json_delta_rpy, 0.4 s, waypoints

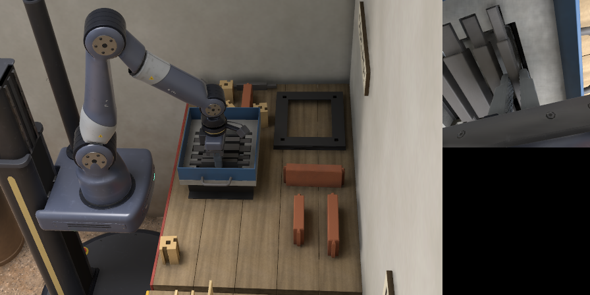R 383 68 108, 0 0 -100, 1 -100 0, 12. Base. Camera 642 -1259 1465, -13 71 -69, 99 11 -8

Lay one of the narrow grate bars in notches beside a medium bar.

{"arm": {"position": {"x": -0.4, "y": -0.3, "z": -9.9}, "rotation": {"roll": 0.0, "pitch": 0.2, "yaw": 0.1}, "grip": 0.00}, "base": {"forward": 0.0, "left": 0.1, "turn_left": 0.0}}
